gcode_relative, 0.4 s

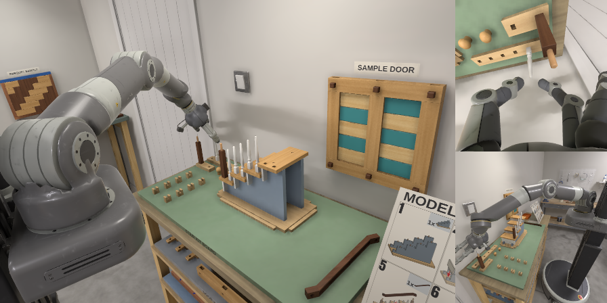R 645 612 157, 51 2 -86, 11 99 9, 28, tips 0 -26 176, 30 125 157, 0 24 178, -30 125 157. Base. Camera 93 -557 647, 43 81 -41, 86 -50 -11

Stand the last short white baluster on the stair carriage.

G91 G1 X0.6 Y1.3 Z-20.0 A0.0 B0.0 C0.0 S12.5
M100 (thumb) 0.0 3.1 0.0
M100 (middle) 0.0 -4.4 0.0
